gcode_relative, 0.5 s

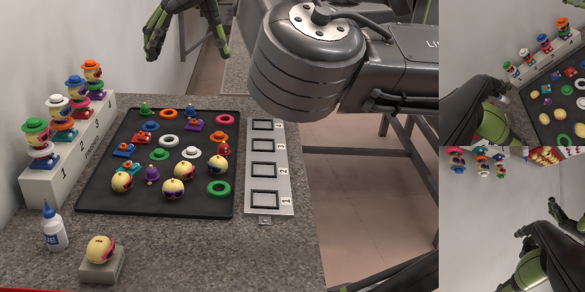R 564 -229 383, 85 8 52, 21 86 -47, 72, tips 15 -12 123, 15 105 124, 6 43 75, -10 40 66, -21 39 60. L 498 5 301, 0 0 -100, -100 0 0, 96, tips 15 12 123, 21 -106 124, 4 -106 125, -13 -107 122, -28 -104 102. Base. Camera 398 653 530, 7 -84 -54, -100 -8 0

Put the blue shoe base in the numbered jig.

T1 G91 G1 X-9.8 Y-7.5 Z-128.6 A45.0 B48.8 C3.3 S72.0
